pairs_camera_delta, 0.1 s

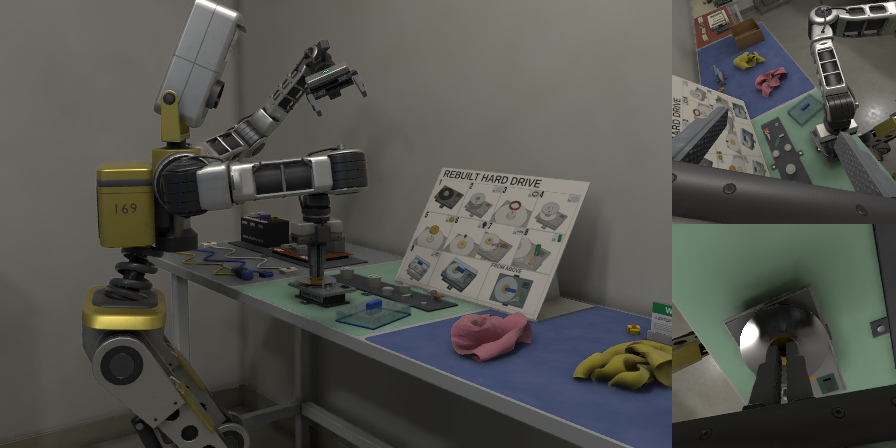R -45 111 1797, 0 99 16, 89 -7 44, 7. L 12 -303 1897, 30 65 -70, -92 40 -2, 110. Base. Camera 1259, 0 -99 -16

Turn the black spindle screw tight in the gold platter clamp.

R: position x=-1 y=+1 z=+1 rotation rx=-0.1 ry=+26.6 rz=+4.8 grip=-2 | L: position x=+0 y=+0 z=+0 | base forward=+0 left=+0 turn_left=+0.0
